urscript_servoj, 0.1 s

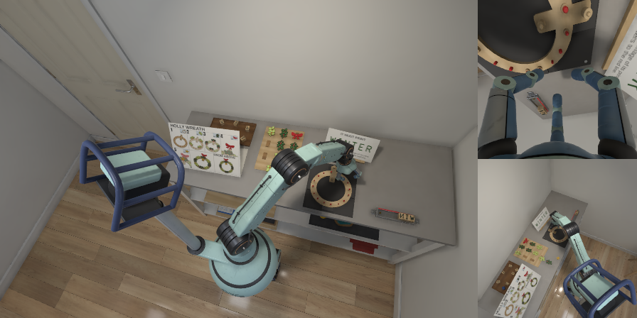R joints 38 44 84 -14 40 15, 460 -428 953, 2 -27 -96, 73 -65 20, 51, tips 0 -33 147, 29 17 147, -29 17 147. Torso joints 316. Base. Camera -186 -265 2266, 41 28 -87, 28 -95 -17
servoj([0.6645, 0.7608, 1.4575, -0.2431, 0.6928, 0.2614])
rq_move(164)
set_thumb([0.000, -0.033, 0.147])
set_index([0.029, 0.017, 0.147])
set_middle([-0.029, 0.017, 0.147])
set_torso([0.316])
set_base([0.000, 0.000, 0.0000])

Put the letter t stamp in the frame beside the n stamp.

servoj([0.5559, 0.7398, 1.4815, -0.2690, 0.7322, 0.0304])
